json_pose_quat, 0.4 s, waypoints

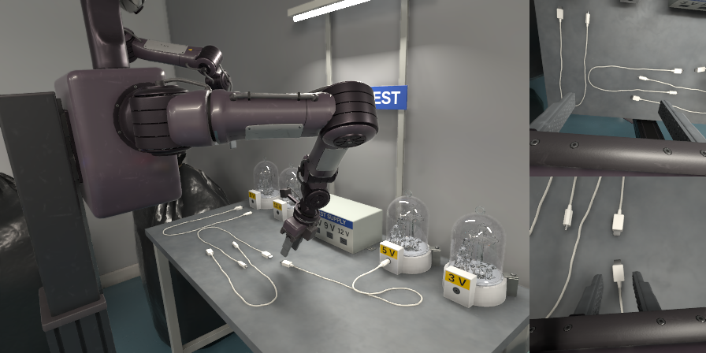R 438 -61 859, -11 44 -89, 97 23 0, 38. L 434 272 1137, 0 0 -100, 0 -100 0, 110. Base. Camera -113 -792 1329, 53 81 -26, 82 -57 -7
{"right": {"position": [0.438, -0.061, 0.859], "rotation": [0.184, -0.603, -0.763, -0.145], "gripper": 0.038}, "left": {"position": [0.434, 0.272, 1.137], "rotation": [0.000, 1.000, 0.000, -0.001], "gripper": 0.110}, "base": [0.000, 0.000, 0.000]}

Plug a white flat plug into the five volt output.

{"right": {"position": [0.437, -0.052, 0.818], "rotation": [0.185, -0.599, -0.765, -0.144]}, "left": {"rotation": [0.000, 1.000, 0.000, -0.002]}}
